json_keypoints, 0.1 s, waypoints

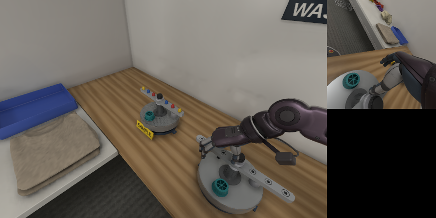R 408 34 168, 0 0 -100, -26 97 0, 70, tips 13 -2 105, 20 80 105, 5 81 105, -8 34 55, -18 33 50. Base. Camera 125 43 538, 66 40 -63, 52 -85 0
{"arm": {"points": [407.6, 34.1, 288.3, 419.4, -9.3, 168.3, 396.2, 77.5, 168.2], "thumb": [12.5, -1.8, 104.7], "index": [19.5, 80.4, 105.4], "middle": [4.9, 80.8, 105.0], "ring": [-8.4, 34.3, 55.5], "little": [-18.2, 33.2, 49.6]}, "base": [0.0, 0.0, 0.000]}

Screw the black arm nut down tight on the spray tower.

{"arm": {"points": [413.6, 3.8, 288.1, 424.9, -39.2, 167.9, 402.1, 47.4, 168.2], "thumb": [12.5, 0.2, 104.7], "index": [19.5, 78.4, 105.5], "middle": [4.9, 78.3, 105.0], "ring": [-8.4, 34.3, 55.6], "little": [-18.2, 33.3, 49.3]}, "base": [0.1, -0.2, 0.001]}
